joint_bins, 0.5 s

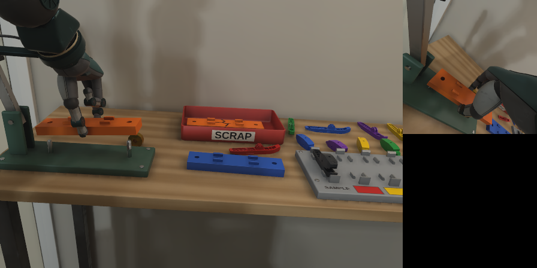R joints 30 20 113 10 -10, 539 -271 855, -4 -10 -99, 93 -38 1, 23, tips 15 20 124, 14 72 125, 7 45 63. Torso joints 486. Camera -21 -330 1080, 89 -22 -40, -22 -97 5

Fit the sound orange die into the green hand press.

127 130 129 127 122 21 128 128 128 128 128 128 128 128 128 128
